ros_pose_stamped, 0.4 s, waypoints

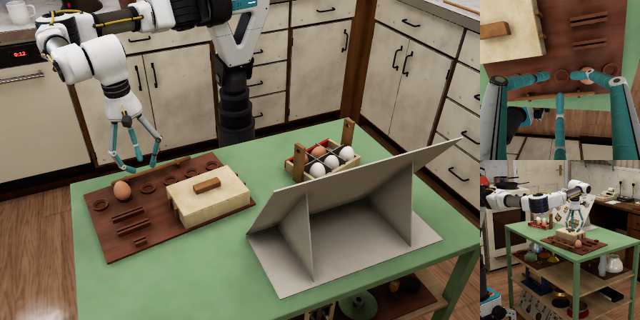R 485 -499 112, 4 8 -100, -59 -80 -8, 41, tips 0 -27 199, 23 14 199, -23 14 199. Base. Camera 1342 -627 737, -72 34 -60, 45 89 -3
pose: {position: {x: 0.4846, y: -0.4987, z: 0.1124}, orientation: {x: -0.949, y: 0.312, z: -0.007, w: 0.043}}
gripper: {position: 0.0413}
thumb: {thumb_x: 0.0000, thumb_y: -0.0270, thumb_z: 0.1993}
index: {index_x: 0.0232, index_y: 0.0137, index_z: 0.1989}
middle: {middle_x: -0.0235, middle_y: 0.0137, middle_z: 0.1992}
base: {forward: 0.0000, left: 0.0000, turn_left: 0.000}

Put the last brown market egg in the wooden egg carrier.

pose: {position: {x: 0.4672, y: -0.5635, z: 0.0893}, orientation: {x: -0.953, y: 0.302, z: -0.007, w: 0.037}}
gripper: {position: 0.0411}
thumb: {thumb_x: 0.0000, thumb_y: -0.0266, thumb_z: 0.1993}
index: {index_x: 0.0233, index_y: 0.0138, index_z: 0.1989}
middle: {middle_x: -0.0229, middle_y: 0.0137, middle_z: 0.1991}
base: {forward: 0.0000, left: 0.0001, turn_left: 0.000}
